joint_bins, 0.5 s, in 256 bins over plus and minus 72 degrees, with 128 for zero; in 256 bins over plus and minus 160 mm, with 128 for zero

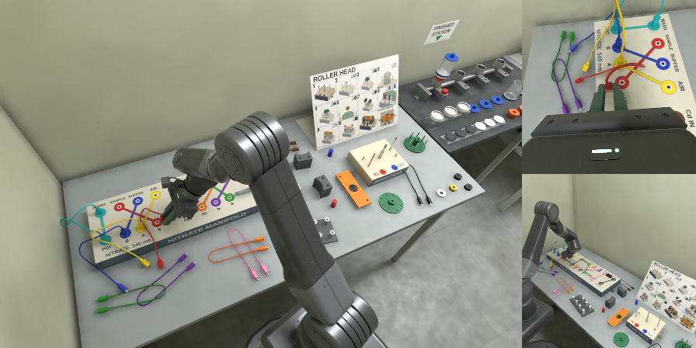R joints -6 49 80 55 51 -108, 602 161 108, 14 65 -74, 98 -22 -1, 14. Torso joints 485. Base. Camera 58 265 1009, 45 -40 -80, -61 -79 5

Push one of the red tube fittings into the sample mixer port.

126 134 118 126 129 132 1 128 128 128 128
